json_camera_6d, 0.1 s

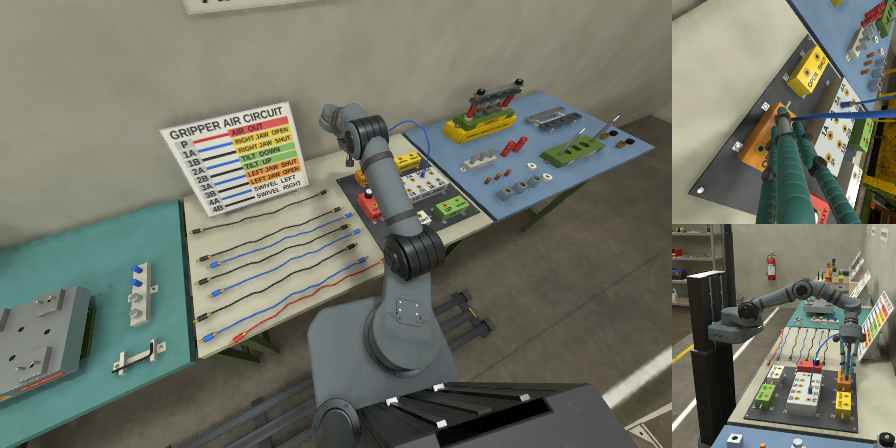R 161 -266 949, 58 24 78, 72 -59 -36, 25. Base. Head -13 55. Camera 714, 0 -57 -82
{"arm": {"position": [0.161, -0.266, 0.949], "rotation": [-0.374, -0.771, 0.516, 0.725, -0.590, -0.356], "gripper": 0.025}, "base": [0.000, 0.000, 0.000], "head": [-0.221, 0.961]}

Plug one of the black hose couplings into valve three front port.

{"arm": {"position": [0.156, -0.268, 0.943], "rotation": [-0.390, -0.754, 0.528, 0.714, -0.610, -0.344], "gripper": 0.025}, "base": [0.000, 0.000, 0.000], "head": [-0.221, 0.961]}
